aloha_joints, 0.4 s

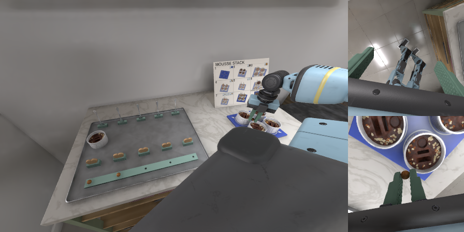R joints 86 113 -82 103 96 -74 56, 244 -653 108, 0 0 -100, -91 -40 0, 15. L joints 144 74 -86 129 121 -111 90, 303 332 335, -1 0 -100, 49 -87 -1, 110. Torso joints 454. Base. Head -39 42. Camera 149 -53 537, 57 -47 -67, -64 -77 0
[2.513, 1.299, -1.507, 2.252, 2.120, -1.944, 1.579, 1.00, 1.503, 1.966, -1.424, 1.793, 1.672, -1.291, 0.981, 0.13, 0.454, 0.000, 0.000, 0.000, -0.689, 0.733]

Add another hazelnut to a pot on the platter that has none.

[2.512, 1.299, -1.508, 2.251, 2.118, -1.944, 1.578, 1.00, 1.530, 1.962, -1.546, 1.632, 1.699, -1.208, 0.840, 0.10, 0.455, 0.000, 0.000, 0.000, -0.688, 0.733]
